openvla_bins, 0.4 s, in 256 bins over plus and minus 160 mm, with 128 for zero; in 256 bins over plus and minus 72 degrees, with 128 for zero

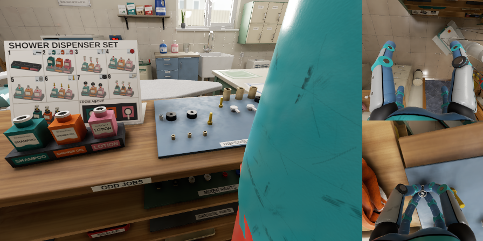R 414 6 485, 0 86 51, -73 -35 59, 12, tips 0 -13 123, 13 0 123, 0 12 123, -12 0 123. L -456 38 -142, 0 86 51, 53 -44 73, 126, tips 0 73 123, 73 0 123, 0 -73 123, -73 0 123. Base. Head -58 31. Camera 283, 0 -86 -52

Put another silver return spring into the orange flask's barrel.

114 97 109 128 128 128 0 128 128 128 128 128 128 128 128 128 127 128 128 128 128 128 128 128 128 255 128 128 128 128 128 128 128 128 128 128 128 128 128 128 128 128 128
